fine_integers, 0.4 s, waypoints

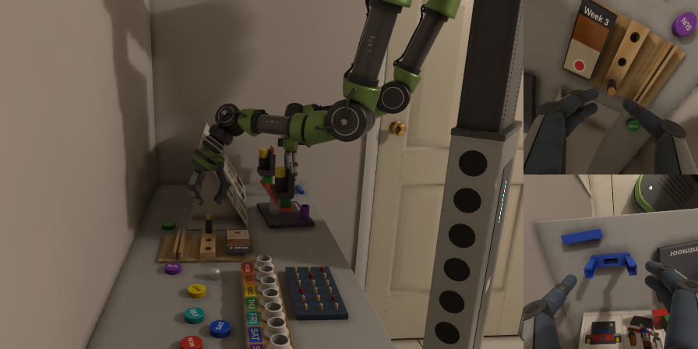R 570 -156 93, 0 0 -100, -67 75 0, 97, tips 0 -58 146, 12 56 147, -12 56 147. L 524 341 132, 0 -1 -100, 48 88 -1, 34, tips 0 26 145, 12 -25 146, -12 -25 146. Base. Camera -334 1276 578, 56 -78 -28, -81 -59 2
56992,-15606,9327,11188,-29339,18,9659,0,-5759,14562,1152,5587,14657,-1152,5632,14661,52352,34054,13240,-7795,-30407,120,3376,0,2572,14517,1152,-2484,14631,-1151,-2544,14644,0,0,0

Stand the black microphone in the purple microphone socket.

57086,-15620,9388,11187,-29338,11,9707,0,-5787,14558,1151,5624,14652,-1152,5652,14704,52611,34356,6820,-7954,-30381,-24,3370,0,2578,14513,1152,-2495,14625,-1152,-2557,14639,-5,-3,-4
